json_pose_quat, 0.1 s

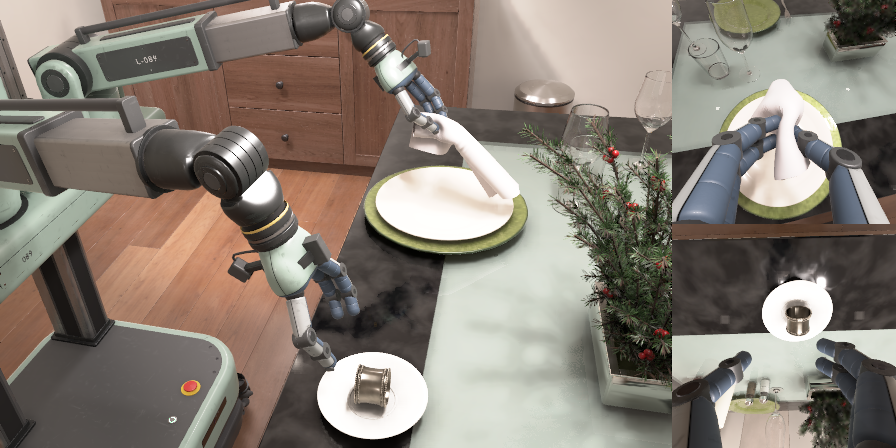R 703 -328 156, 41 1 -91, -3 100 0, 71, tips 0 -45 145, 12 43 146, -12 43 146. L 755 196 192, 65 -15 -74, -22 -97 0, 6, tips 0 12 146, 12 -10 148, -12 -12 147. Camera 866 -854 684, -23 79 -56, 97 25 -5
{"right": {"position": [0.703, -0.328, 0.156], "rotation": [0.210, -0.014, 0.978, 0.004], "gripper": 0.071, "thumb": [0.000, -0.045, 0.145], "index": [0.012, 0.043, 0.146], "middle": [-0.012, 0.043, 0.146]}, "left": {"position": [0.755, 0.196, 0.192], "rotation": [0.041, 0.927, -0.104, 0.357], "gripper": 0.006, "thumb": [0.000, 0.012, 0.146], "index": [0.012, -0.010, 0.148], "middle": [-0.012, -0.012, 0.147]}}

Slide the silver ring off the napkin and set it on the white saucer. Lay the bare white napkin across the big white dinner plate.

{"right": {"position": [0.702, -0.328, 0.156], "gripper": 0.072}, "left": {"position": [0.752, 0.196, 0.189], "rotation": [0.040, 0.927, -0.104, 0.358], "gripper": 0.000, "thumb": [0.000, -0.004, 0.139], "index": [0.012, 0.004, 0.142], "middle": [-0.012, -0.001, 0.142]}}
